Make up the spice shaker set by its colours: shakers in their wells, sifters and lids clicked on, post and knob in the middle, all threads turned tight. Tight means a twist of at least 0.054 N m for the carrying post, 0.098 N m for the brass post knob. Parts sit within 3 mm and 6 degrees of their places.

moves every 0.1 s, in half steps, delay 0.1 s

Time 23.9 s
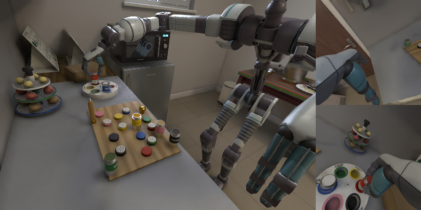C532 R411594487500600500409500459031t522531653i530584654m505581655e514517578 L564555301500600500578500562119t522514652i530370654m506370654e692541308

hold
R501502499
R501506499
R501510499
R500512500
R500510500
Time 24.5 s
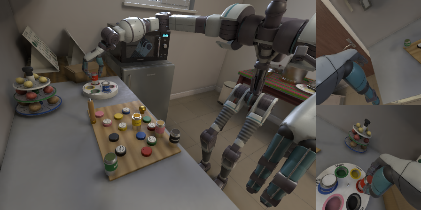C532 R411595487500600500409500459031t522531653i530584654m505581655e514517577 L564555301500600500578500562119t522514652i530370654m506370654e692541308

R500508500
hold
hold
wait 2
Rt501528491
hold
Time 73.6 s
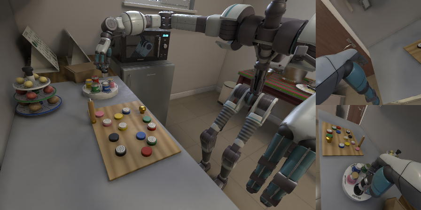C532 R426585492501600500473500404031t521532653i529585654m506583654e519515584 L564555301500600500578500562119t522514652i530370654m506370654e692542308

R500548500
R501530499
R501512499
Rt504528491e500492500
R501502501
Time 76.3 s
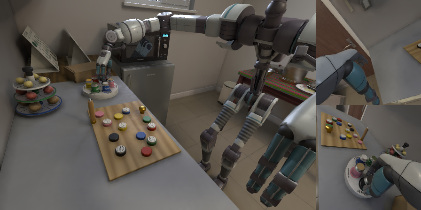C532 R426601492500600500472500404033t522531653i530585654m506584654e517517582 L564555301500600500578500562119t522514652i530370654m506370654e692541308

Ri500501500m500501500
Rt500500499i500501500m500501500
Rt500498500i500503500m500503500
Rt500498500m500503500
R500498500t500498500
R500488500t500494500i500505500m500505500
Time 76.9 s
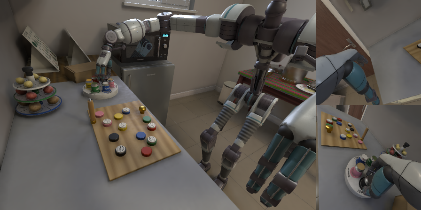C532 R426601492500600500472500404040t521528652i530589654m505588654e517517582 L564555301500600500578500562119t522514652i530370654m506370654e692541308

R500472500t500493501i500506500m500506500
R503446494i500504500m500505500
R508430485500502500500
R520434457500508500500
R532456429500516500500
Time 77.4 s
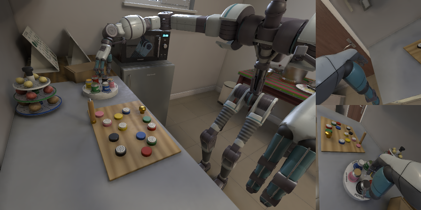C532 R427590490500600500471500404053t521521653i530595654m505594654e518516583 L564555301500600500578500562119t522514652i530370654m506370654e692541308

R543482405500520500500m500501500
R546502397500522500500
R551516393499524499500e478500474
R549518391497524500500e473502465
R549516391499524501500e470504459
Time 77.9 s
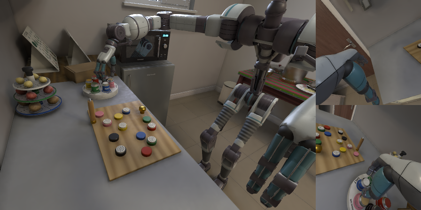C532 R439589466501600501454501411053t521521653i530595654m505595654e516515580 L564556301501600500578500562119t522514652i530370654m506370654e692541308

R549518394500524500500e466508452
R551518393500524500500e464508446
R551520393500524500500e461514438
R549516391499524501500e461516432
R549518394499524501500e462518426
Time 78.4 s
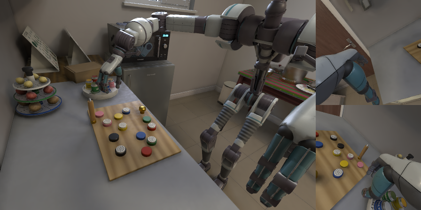C532 R451593439500600501436501423053t521521653i530595654m505595654e507517567 L564555301501600500578500562119t522514652i530370654m506370654e692541308

R549518394499524501500e461520416
R551518393500524500500e461522408
R551520393500524500500e463522398
R551518393500524500500
R548518398500524500500
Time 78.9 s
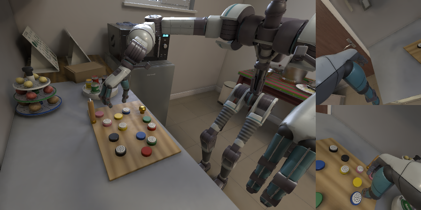C532 R464598412500600500421500438053t521521653i530595654m505595654e497522545 L564555301501600500578500562119t522514652i530370654m506370654e692541308

R544520407500522500500
R537522422501518501500e485520410
R529520440500512503500
R517516462499506501500
R511516482
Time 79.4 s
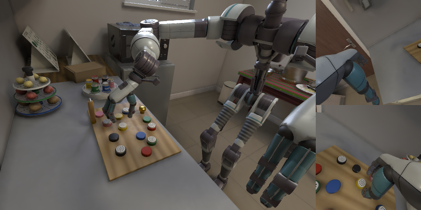C532 R473602392500600500413500451053t521521653i530595654m505595654e493528521 L564555300501600500578500562119t522514652i530370654m506370654e692541308

R503510494500500500500
hold
R500502500
hold
hold
hold
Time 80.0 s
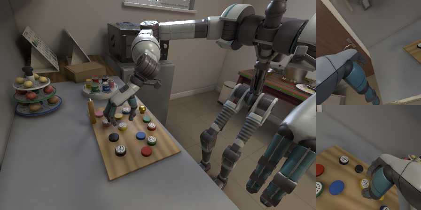C532 R474604390500600500413500451053t521521653i530595654m505595654e492530518 L564555301500600500578500562119t522514652i530370654m506370654e692541308

R500508500
R499518499
R500530497
R501536499
R501532499
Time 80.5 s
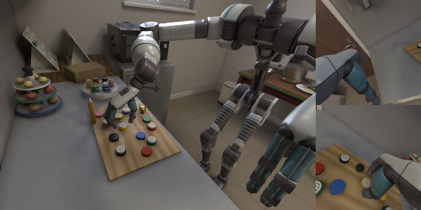C532 R474607390500600500413500451053t521521653i530595654m505595654e493532518 L564555301500600500578500562119t522514652i530370654m506370654e692541308

R500522500e500504497
R500510500
hold
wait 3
R500500500t500502500i500499500m500498500
Rt500505500i500495500m500495500
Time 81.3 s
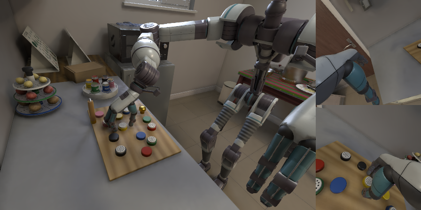C532 R474612390500600500413500451053t521521653i530595654m505595654e493533517 L564555301500600500578500562119t522514652i530370654m506370654e692541308

Rt500505500
Rt500505500i500495500m500495500
Rt500505500i500496500m500495500
Ri500496500m500495500
Rt500505500i500496500m500495500
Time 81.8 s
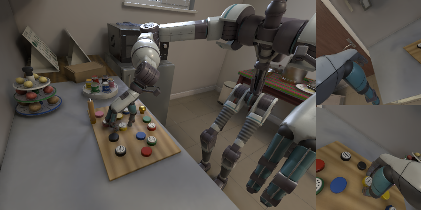C532 R474612390500600500413500451040t521527654i530587654m505587654e493533517 L564555301500600500578500562119t522514652i530370654m506370654e692541308

Rt500505500i500496500m500495500
Rt500502499i501500500m501500500
Rt500504499i500499500
hold
Rt500505499i499497499m500498499
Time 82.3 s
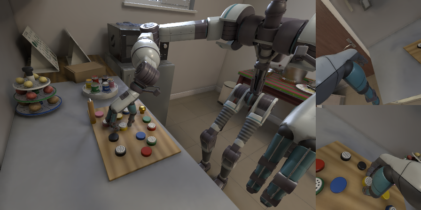C532 R474612390500600500413500451037t521529653i530586655m506586655e493533517 L564555301500600500578500562119t522514652i530370654m506370654e692541308

hold
hold
R500496500
R500490500
R499480501
